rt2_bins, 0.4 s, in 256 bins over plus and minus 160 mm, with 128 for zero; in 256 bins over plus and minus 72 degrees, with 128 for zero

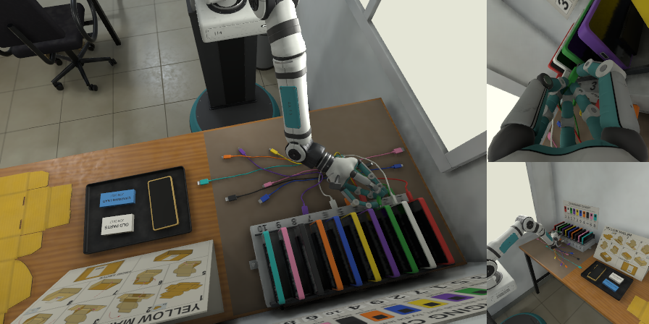R 813 297 918, 71 70 -2, -21 19 -96, 0, tips 0 -11 146, 35 -12 146, 7 4 150, -3 4 150, -8 -5 151. Base. Camera 929 -98 1599, -38 6 -92, 20 98 -2

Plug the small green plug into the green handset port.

0 129 127 127 121 129 128 252 128 128 128 128 128 128 128 128 128 128 128 128 128 128 128 128 128 128
